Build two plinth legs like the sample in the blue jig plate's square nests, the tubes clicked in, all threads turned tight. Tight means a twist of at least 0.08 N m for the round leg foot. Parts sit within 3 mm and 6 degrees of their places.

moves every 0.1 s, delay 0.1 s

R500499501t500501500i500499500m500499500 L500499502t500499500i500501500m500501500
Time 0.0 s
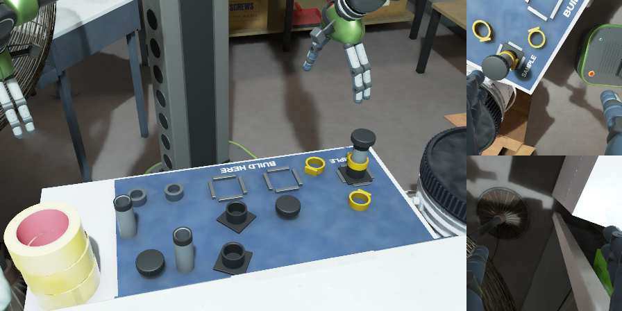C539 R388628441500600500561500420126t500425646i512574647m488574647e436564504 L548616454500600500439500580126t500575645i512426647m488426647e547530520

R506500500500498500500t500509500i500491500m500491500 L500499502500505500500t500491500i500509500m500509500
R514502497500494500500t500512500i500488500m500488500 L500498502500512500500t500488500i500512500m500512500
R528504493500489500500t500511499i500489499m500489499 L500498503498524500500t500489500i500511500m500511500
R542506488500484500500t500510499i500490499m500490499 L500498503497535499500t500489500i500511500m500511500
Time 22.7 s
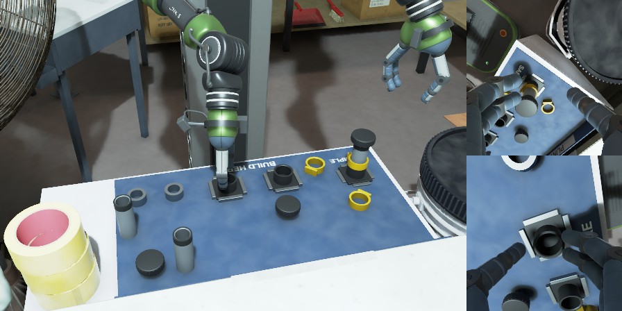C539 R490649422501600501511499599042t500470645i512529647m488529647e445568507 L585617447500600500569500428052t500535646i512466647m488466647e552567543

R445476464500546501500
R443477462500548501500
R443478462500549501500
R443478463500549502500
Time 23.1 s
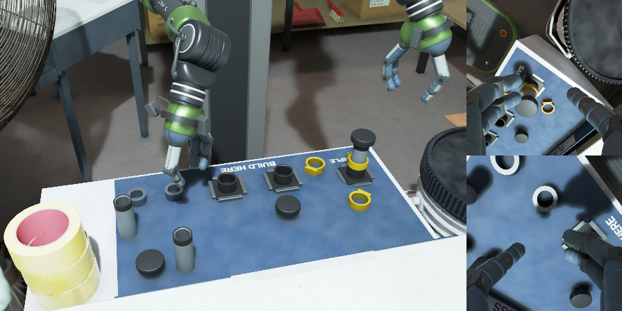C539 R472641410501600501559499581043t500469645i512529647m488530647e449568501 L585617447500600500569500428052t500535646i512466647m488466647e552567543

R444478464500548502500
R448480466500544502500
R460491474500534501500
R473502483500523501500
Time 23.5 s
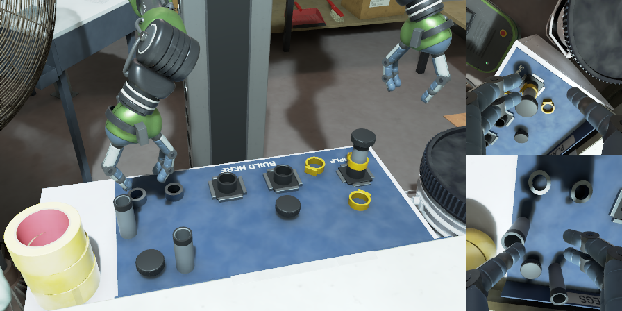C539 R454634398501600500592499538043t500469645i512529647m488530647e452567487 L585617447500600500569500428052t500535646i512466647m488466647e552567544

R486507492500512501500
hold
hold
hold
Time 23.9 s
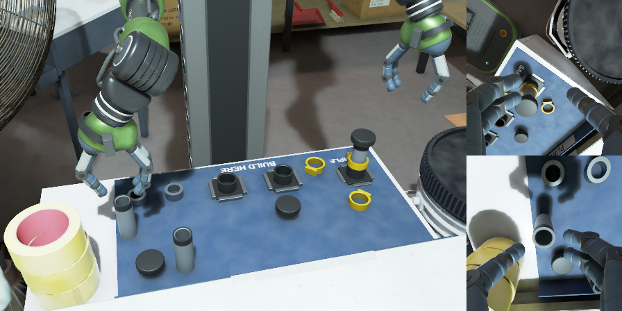C539 R449636395500600500597500524043t500469645i512529647m488530647e452566483 L585617447500600500569500428052t500535646i512466647m488466647e552567544

hold
hold
hold
hold
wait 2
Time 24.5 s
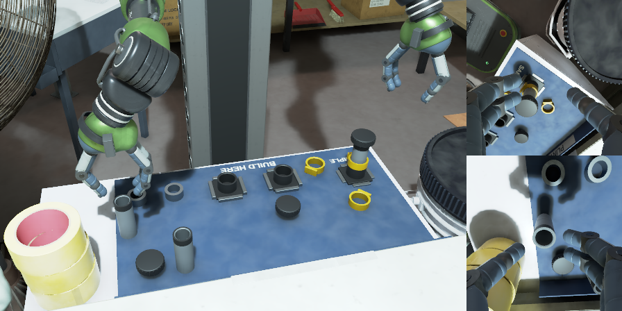C539 R449636395500600500597500524043t500469645i512529647m488530647e452566483 L585617447500600500569500428052t500535646i512466647m488466647e552567544

R500506500
R499515500
R499526500
R499532501t500504500i500496500m500496500
R500531501i500495500m500495500
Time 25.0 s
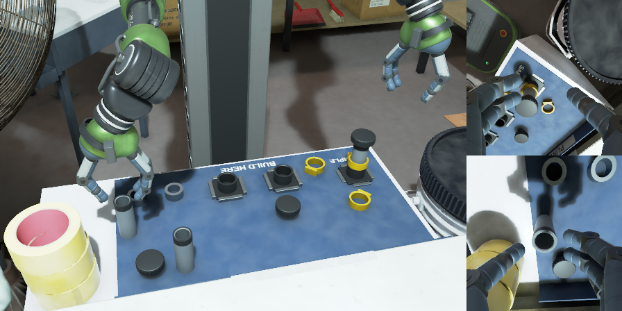C539 R449641395500600500597500524043t500469645i512529647m488529647e452566481 L585617447500600500569500428052t500535646i512466647m488466647e552567544

R500525501t500504500i500495500m500495500
R500515501t500504500i500495500m500495500
Rt500504500i500495500m500495500
Rt500504500i500495500m500495500
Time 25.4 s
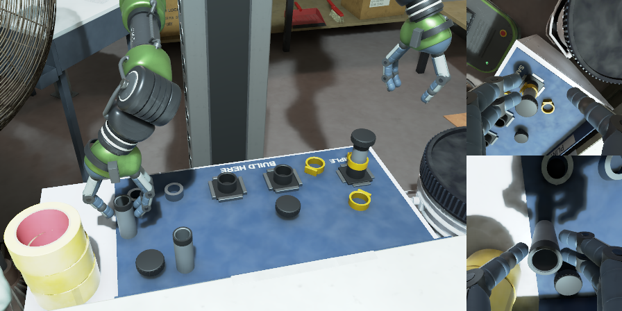C539 R449650395500600501597500524032t500475645i512523647m488523647e452565479 L585617447500600500569500428052t500535646i512466647m488466647e552567544

Rt500504500i500495500m500495500
Rt500501500i500495500m500495500
Ri500499500m500499500
Rt500515495i500489496m500490496
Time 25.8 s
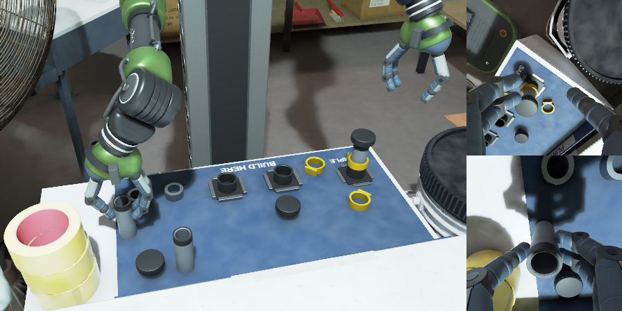C539 R449650395500600500597500524026t500476645i512520647m488519647e452565479 L585617447500600500569500428052t500535646i512466647m488466647e552567544

Rt500529487i500479491m500480491
R500495501t500536479i500471486m500472486
R501486501t500534480
R509479507t500533482i500470486m500470486
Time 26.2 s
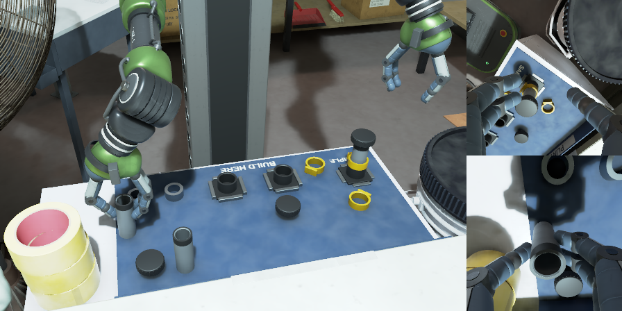C539 R449648395500600500597500524021t500481643i512519646m488519646e452565480 L585617447500600500569500428052t500535646i512466647m488466647e552567544

R523477516
R537480526500500499500
R548484533500500498500
R553488537501500498500
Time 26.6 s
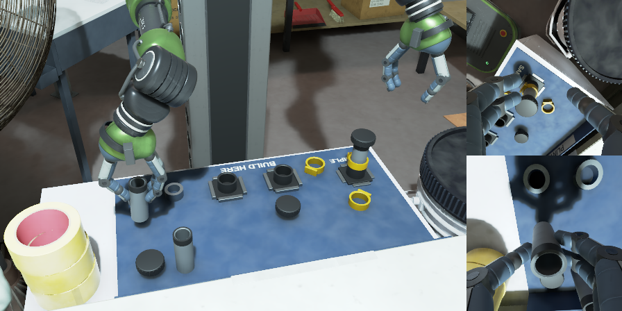C539 R459642401501600500597499524021t500481643i512519646m488519646e453567487 L585617447500600500569500428052t500535646i512466647m488466647e552567544

R555490538501500498500
R555491537501500498500
R554491537501500497500
R553491537
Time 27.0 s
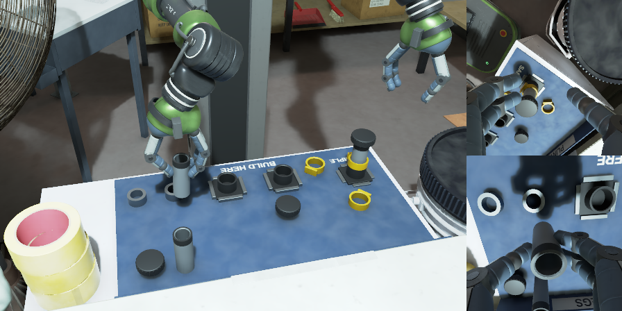C539 R478638414502600500597498524021t500481643i512519646m488519646e454568493 L585617447500600500569500428052t500535646i512466647m488466647e552567544

R552492536501500497500
R543497530501500498500
R530506521
R516510512
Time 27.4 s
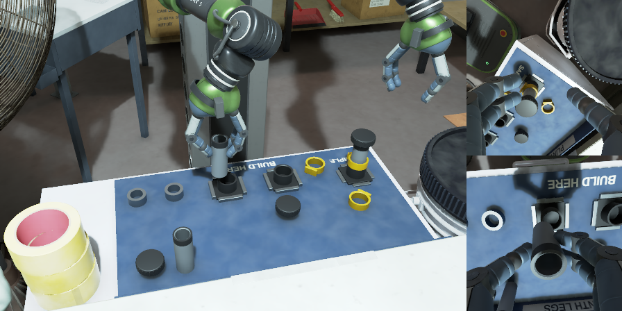C539 R494638425504600501597496524021t500481643i512519646m488519646e455568495 L585617447500600500569500428052t500535646i512466647m488466647e552567544

R507508505501500499500
hold
Rt500531483i500470485m500469485
hold
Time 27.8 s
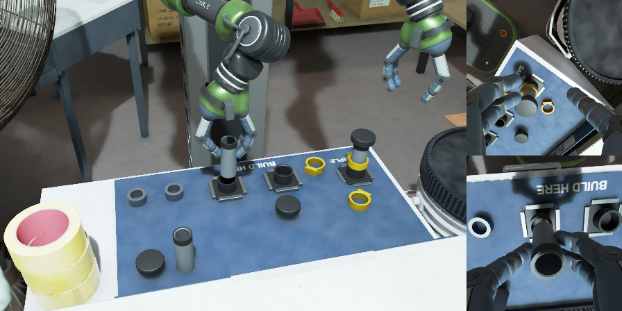C539 R495639425505600502597495524021t500481643i512519646m488519646e455568494 L585617447500600500569500428052t500535646i512466647m488466647e552567543

hold
R498505501500500499500
R497511501501500498500
R496514501
R498514500
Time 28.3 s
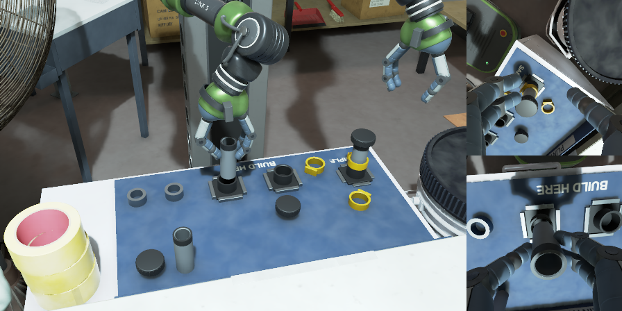C539 R495642425506600503597493524021t500481643i512519646m488519646e455568494 L585617447500600500569500428052t500535646i512466647m488466647e552567544

R499515500
R500518501
R499519501
R499518501
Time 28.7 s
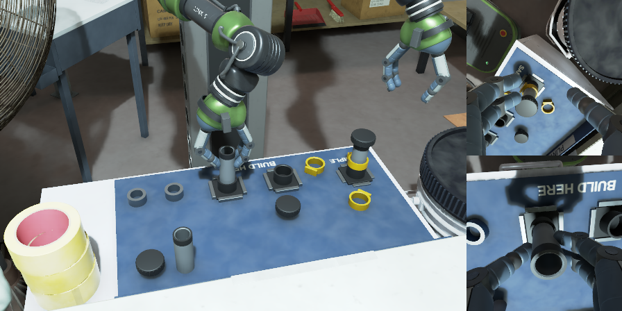C539 R494647425507600503597493524021t500481643i512519646m488519646e456567493 L585617447500600500569500428052t500535646i512466647m488466647e552567544

R499516501
R499517502
Rt500533483i500471487m500471487
R499514501500500500500
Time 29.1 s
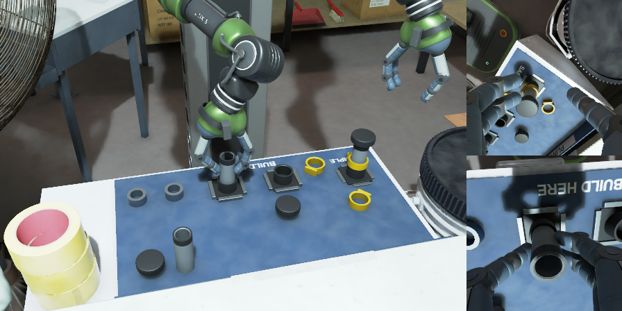C539 R495650425507600502597493524021t500481643i512518646m488518646e457567492 L585617448500600500569500428052t500535646i512466647m488466647e552566543

R499509501
R499504501
R499499501
R499495501
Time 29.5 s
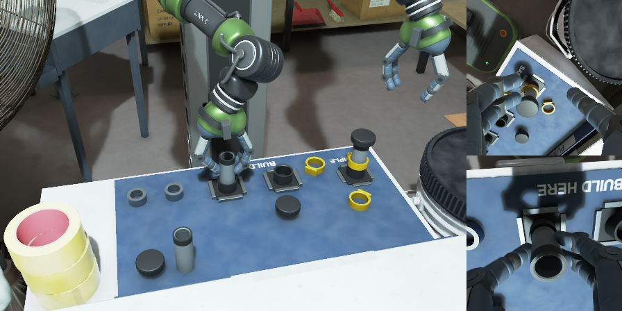C539 R494649425507600502597493524021t500481643i512518646m488519646e456567493 L585617447500600500569500428052t500535646i512466647m488466647e552567543

R499495501
hold
hold
hold
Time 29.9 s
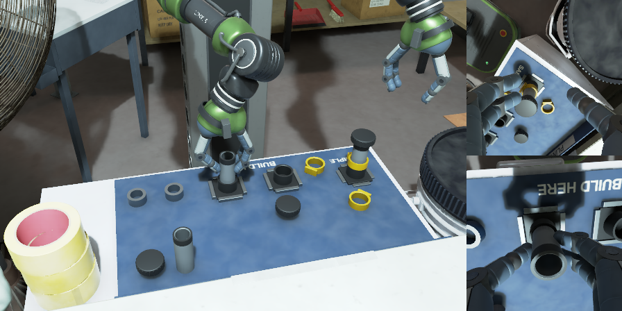C539 R494648425507600502597493524021t500481643i512519646m488519646e456568493 L585617447500600500569500428052t500535646i512466647m488466647e552567543

hold
hold
R500501501
R500502501499500499500t500525488i500477491m500477491
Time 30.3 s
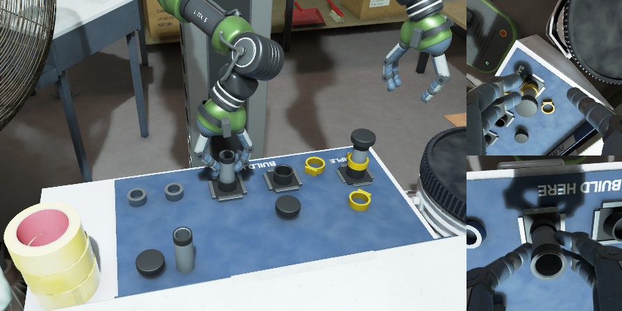C539 R494649425507600502597493524021t500481643i512519646m488519646e456567493 L585617447500600500569500428052t500535646i512466647m488466647e552567544

R499503501t500509497i500492498m500492498
R499502501t500499500i500501500m500501500
Rt500498500i500502500m500502500
R500499501t500497500i500502500m500503500
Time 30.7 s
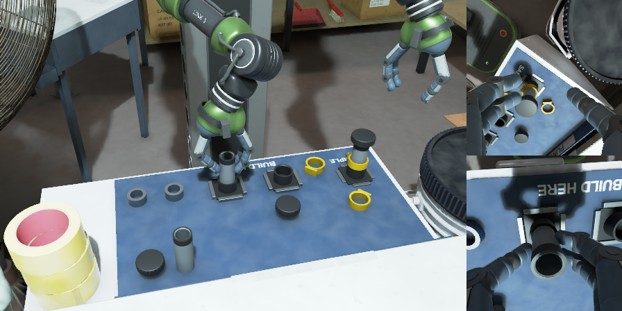C539 R494649425508600501597492524026t500479643i512521647m488521647e456567494 L585617447500600500569500428052t500535646i512466647m488466647e552567544

R500492501t500497500i500503500m500503500
R500481500t500491501i500509499m500509499
R499466500t500492502m500507500
R498456497t500495502i500505500m500505500
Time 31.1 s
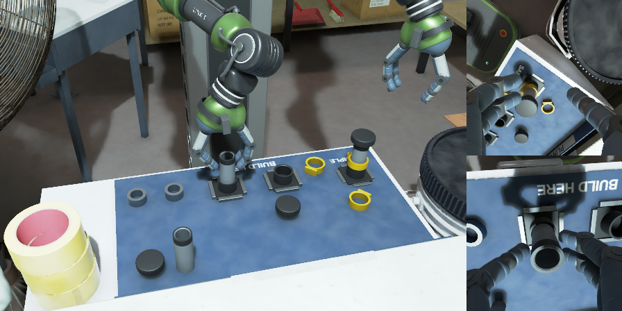C539 R494644425508600501597492524040t500471644i512528646m488528646e455568495 L585617447500600500569500428052t500535646i512466647m488466647e552567544

R493457484499498501500t500498501
R488466468499496502500
R484480453499494503500
R481491444500493503500
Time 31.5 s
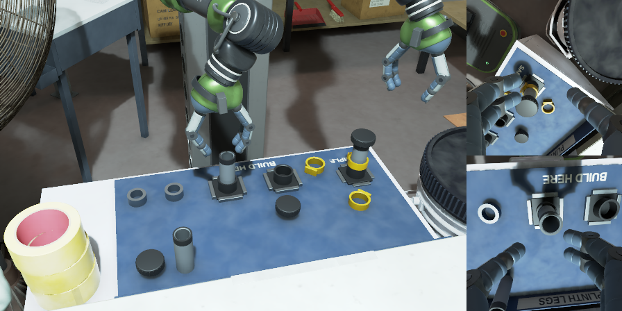C539 R491632416506600501596494528043t500469645i512530647m488530647e456567492 L585617447500600500569500428052t500535646i512466647m488466647e552567543

R480498441499493503500
R479500441499493503500
R479500442498493503500
R479500442498493503500
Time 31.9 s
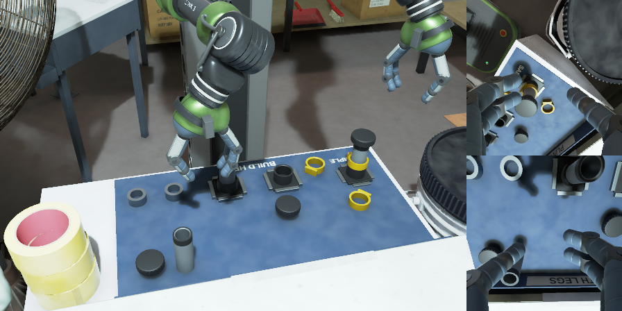C539 R484631396503600501593497536043t500469645i512530647m488530647e461564478 L585617447500600500569500428052t500535646i512466647m488466647e552567544

R480500444499493502500
R482502449499494502500
R487508462499495502500
R492512477
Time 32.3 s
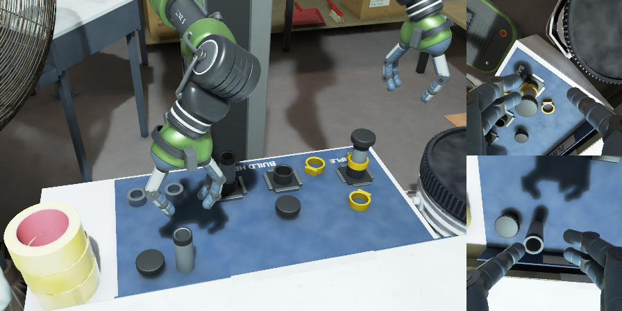C539 R478633378501600501591499542043t500469645i512530647m488530647e463559464 L585617447500600500569500428052t500535646i512466647m488466647e552567544

R496511491
hold
hold
hold
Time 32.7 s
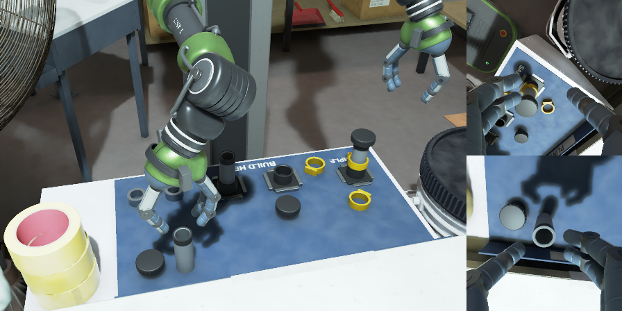C539 R477635376500600500590500543043t500469645i512530647m488530647e464558462 L585617447500600500569500428052t500535646i512466647m488466647e552566544

hold
hold
R500507500
R499516500
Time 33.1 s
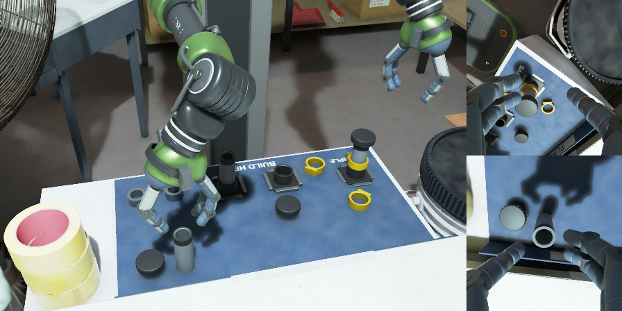C539 R477636375500600500590500543043t500469645i512530647m488530647e464557461 L585617447500600500569500428052t500535646i512466647m488466647e552567544

R499527501
R499532501t500504500i500496500m500496500
R500531501t500505500i500495500m500495500
R500525501i500495500m500495500
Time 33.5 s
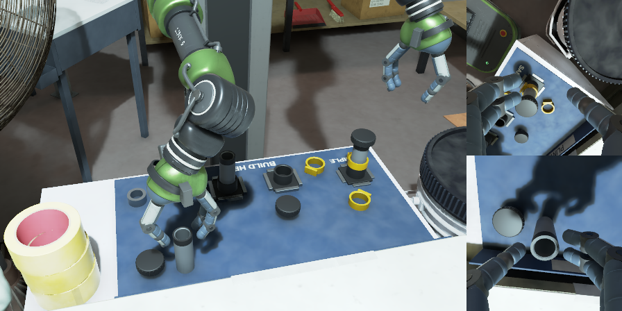C539 R477646375500600500590500543038t500472645i512527647m488527647e465555457 L585617447500600500569500428052t500535646i512466647m488466647e552567544

R500515501t500505500i500495500m500495500
Rt500505500i500495500m500495500
Rt500505500i500495500m500495500
Rt500505500i500495500m500495500
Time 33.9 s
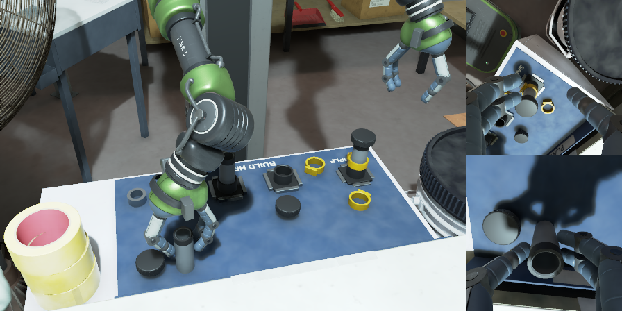C539 R477650375500600500590500543027t500478646i512521647m488521647e466553455 L585617447500600500569500428052t500535646i512466647m488466647e552567544

Rt500499500i500499500m500495500
Rt500507498i500494498m500495498
Rt500522491i500483494m500485494
Rt500534482i500474489m500476489
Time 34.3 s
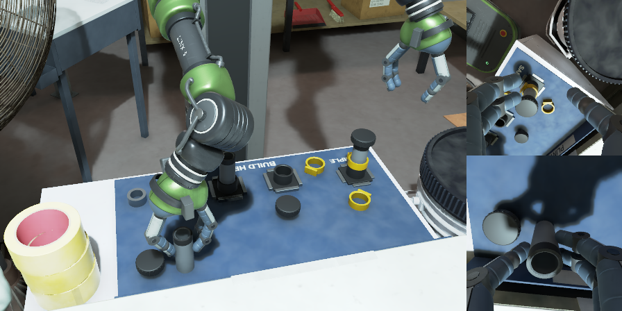C539 R477650375500600500590500543023t500480645i512520646m488519646e466553455 L585617447500600500569500428052t500535646i512466647m488466647e552567544

R500494501t500536479i500471486m500472487
R500484502t500534480i500470486m500471486
R508477511t500533481
R520477526500500499500
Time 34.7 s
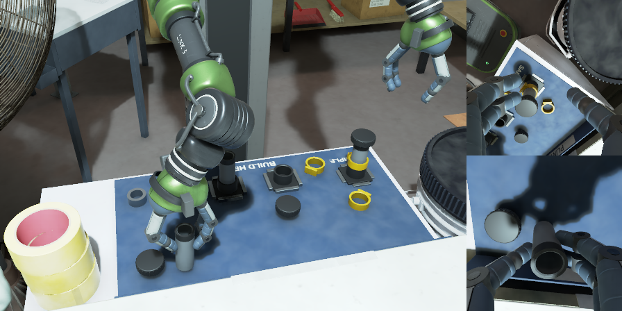C539 R478646376500600500590500543021t500482644i512520646m488519646e466555458 L585617447500600500569500428052t500535646i512466647m488466647e552567544

R533482541
R541487551501500498500
R544490554
R545492555
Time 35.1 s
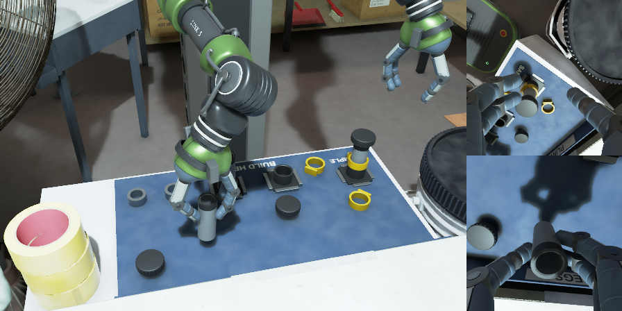C539 R490641391501600500590499543021t500482644i512520646m488519646e465561472 L585617447500600500569500428052t500535646i512466647m488466647e552567544

R545493555502500498500
R545493555
R544493555
R545493556501500498500
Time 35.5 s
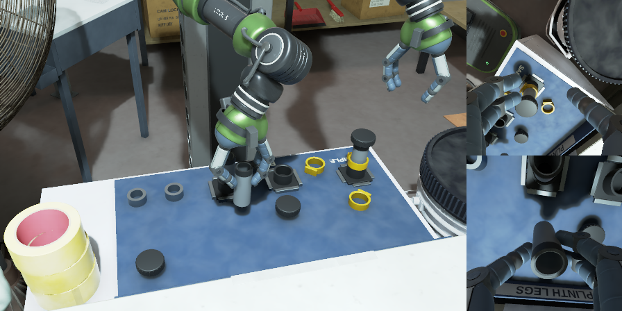C539 R506639409503600501590497543021t500482644i512520646m488519646e466564481 L585617447500600500569500428052t500535646i512466647m488466647e552567544

R544492555501500498500
R543493553502500498500t500532482i500469485
R536498545
R526507532
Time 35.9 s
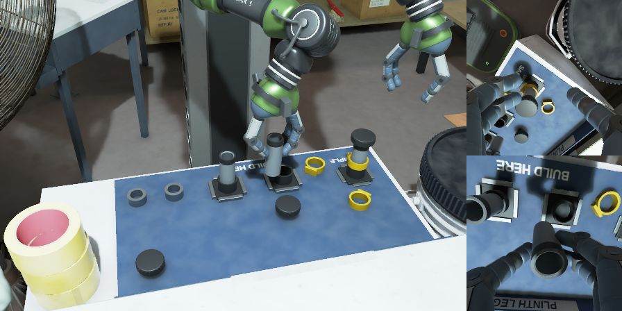C539 R520637427504600502590495543021t500482644i512520646m488519646e468565487 L585617447500600500569500428052t500535646i512466647m488466647e552567544

R514511518501500499500
R506508507
hold
R500500501
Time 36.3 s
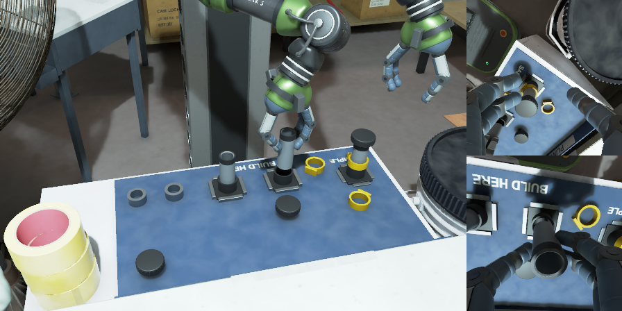C539 R524640431505600503590494543021t500482644i512520646m488519646e469565487 L586617447499600500569500428052t500535646i512466647m488466647e552567544

hold
hold
R498505500
R498510500501500499500
R498514500
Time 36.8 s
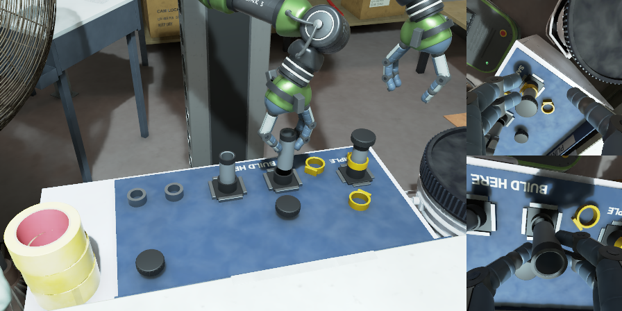C539 R524642431505600504590494543021t500482644i512520646m488519646e469565487 L585617447499600500569500428052t500535646i512466647m488466647e552567544

R499514500
R498516500
R499518500
R499519501
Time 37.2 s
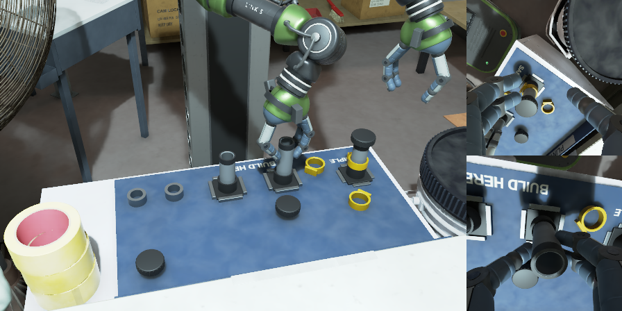C539 R524648431506600504590493543021t500482644i512520646m488519646e470564486 L585617447500600500569500428052t500535646i512466647m488466647e552567544

R499517501
R499515501
R498516501t500531484m500471486
R499516501t500533481i500470486m500472487
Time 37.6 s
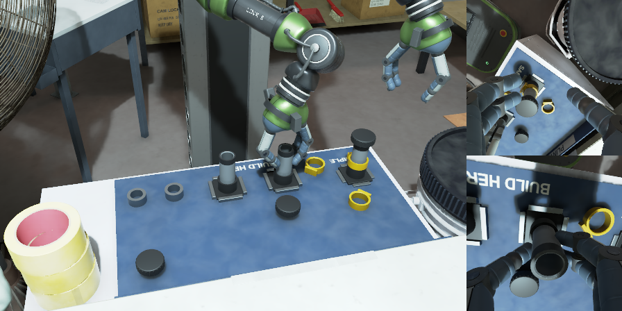C539 R524650431506600504590493543021t500481643i512520646m488518645e472563485 L585617448500600500569500428052t500535646i512466647m488466647e552566543

R499514501
R499509501
R499503501
R499498501
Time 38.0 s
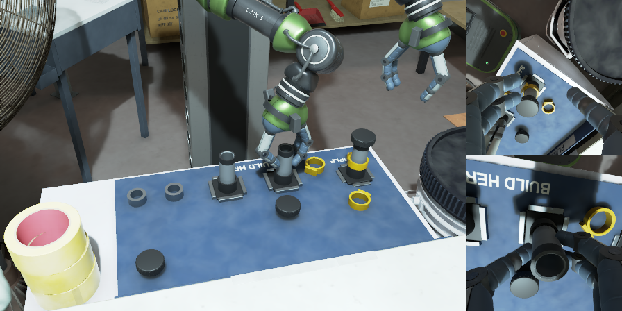C539 R524650431506600504590493543021t500482642i512521646m488518645e472564485 L585617447500600500569500428052t500535646i512466647m488466647e552567543

R499495502
R499494502
hold
R499497501
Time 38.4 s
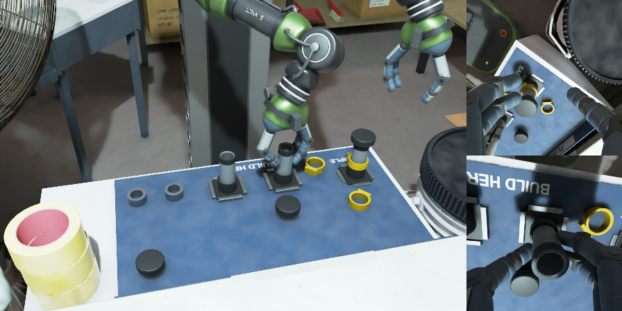C539 R524649431506600504590493543021t500482642i512521646m488519646e471564486 L586617447499600500569500428052t500535646i512466647m488466647e552567543

hold
hold
hold
R500501500 Li500499500m500499500
R499503500501500499500t500525488i500476491m500478491
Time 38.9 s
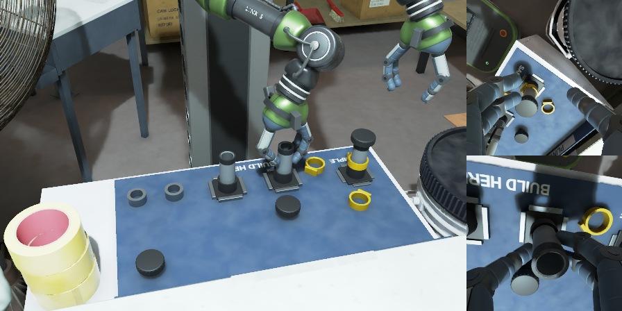C539 R524649431506600504590493543021t500482642i512521646m488519646e471564486 L585617447499600500569500428052t500535646i512466647m488466647e552567544

R499503500t500509497i500492498m500492498
R499502500t500499500i500501500m500501500
Rt500498500i500502500m500502500
R500499501t500497500i500503500m500503500
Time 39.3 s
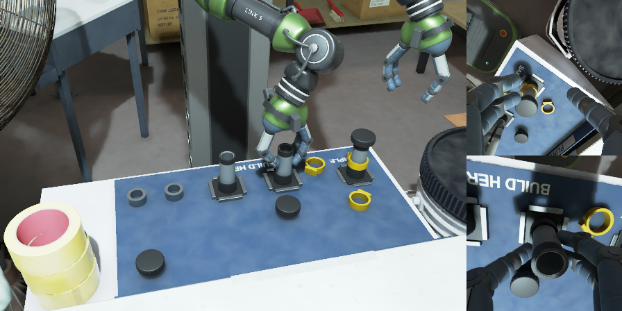C539 R524649431506600505590492543025t500480643i512523647m488521647e471564485 L585617447500600500569500428052t500535646i512466647m488466647e552567544

R500491501t500497500i500503500m500503500
R499479501t500495501i500504500m500507500 L498500500
R498463501t500488502i500509500m500511500 L490501500
R493451500499498500500t500490502 L480503499
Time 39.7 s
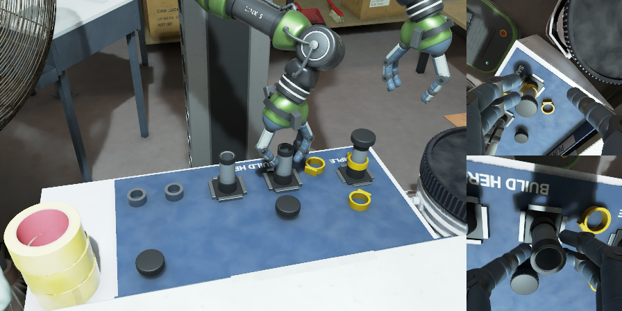C539 R524645431507600505590492543034t500475643i512527647m488526647e469564486 L585617447499600500569500428052t500535646i512466647m488466647e552567544

R477451498499493500500t500492502 L465505498
R460459494498487500500 L452508496
R444472492498483501500 L443510494
R436481490498481501500t500499500m500501500 L438512493
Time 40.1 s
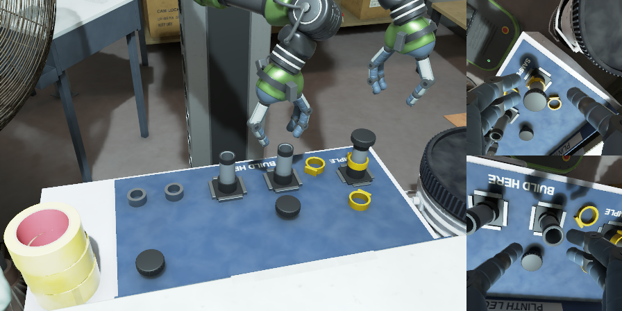C539 R514629429506600504584493554051t500466646i512533647m488533647e459567493 L571620446500600500569500428052t500535646i512466647m488466647e556566545

R433486490498480502500 L438518493
R433487490498479502500 L441525494
R433487490497479502500 L449536496
R433487490497479502500 L459544496500500500500
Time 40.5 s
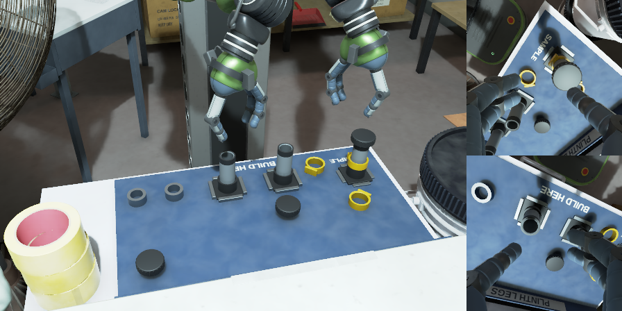C539 R491625425504600503569495572052t500465646i512534647m488534647e447568504 L551628443500600500569500428052t500535646i512466647m488466647e559567540

R433487490497479502500 L471551498
R434487490497479502500 L481551499
R436488490497480502500 L491544500
R440489491498481502500 L496533501
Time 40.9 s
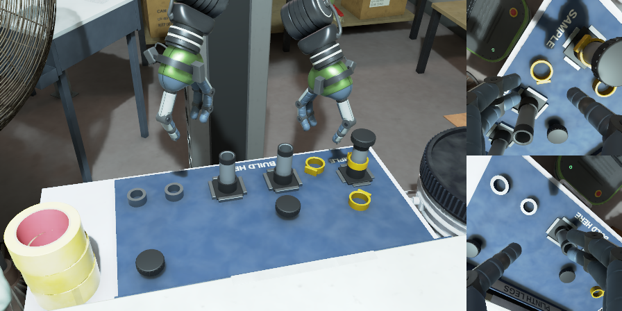C539 R468620422502600501549498587052t500465646i512534647m488534647e443567516 L543645442501600500569500428052t500535646i512466647m488466647e559568534

R451491493498484502500 L499519501
R463492495498488502500 L500509501
R479495498
hold
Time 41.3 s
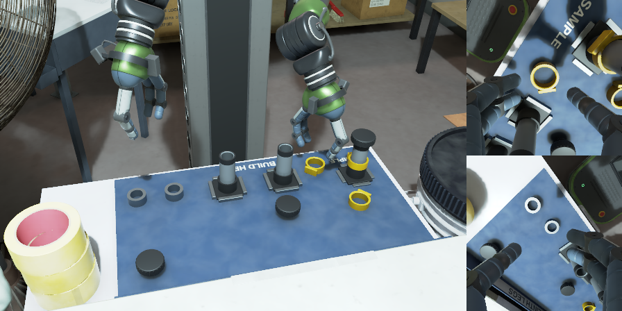C539 R455618419501600500536500593052t500465646i512534647m488534647e445566521 L543650442500600500569500428052t500535646i512466647m488466647e558568532

R497499500500499501500
hold
hold
hold
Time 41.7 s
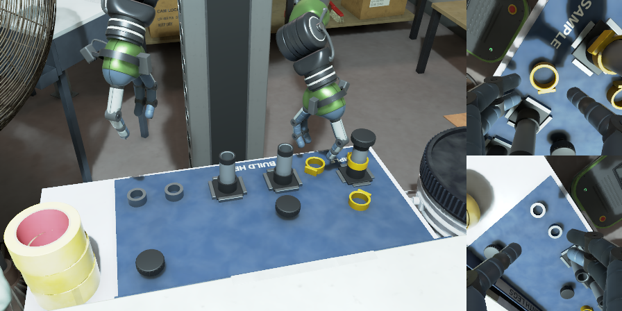C539 R453618419500600500534500594052t500465646i512534647m488534647e446566521 L543650442500600500569500428052t500535646i512466647m488466647e558568532

L500505501
L500512501
L500521501
L501525501500501500500t500495500i500504500m500504500
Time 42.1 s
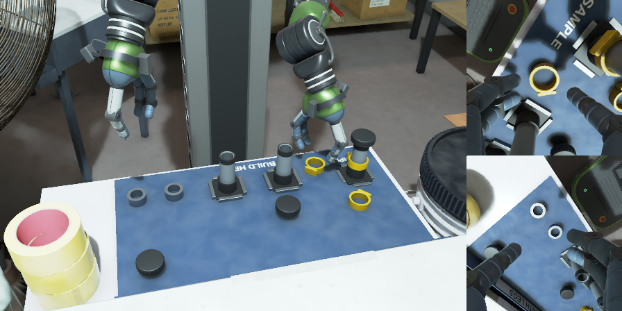C539 R453618419500600500534500594052t500465646i512534647m488534647e446566521 L543655442500600500569500428052t500535646i512466647m488466647e558568531

L501524501i500505500m500505500
L500520501t500495500i500505500m500505500
Lt500494500i500505500m500505500
L500505501t500494500i500505500m500505500
